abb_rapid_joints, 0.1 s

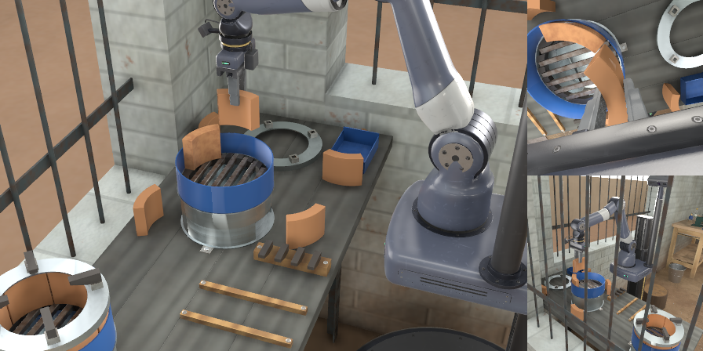R joints 5 33 70 0 77 -5, 553 -42 275, 0 0 -100, 1 -100 0, 24. Torso joints 487. Base. Camera -24 1280 1073, 30 -76 -57, -93 -35 -2
MoveAbsJ [5.0,32.9,70.3,0.2,76.5,-5.3], vmax, fine, tool0;
g_MoveTo 24.2;
Set_torso [487.5];
Set_base [0.0,0.0,0.0];

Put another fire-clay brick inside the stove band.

MoveAbsJ [4.8,33.5,72.8,0.2,73.5,-4.8], vmax, fine, tool0;
g_MoveTo 0.0;
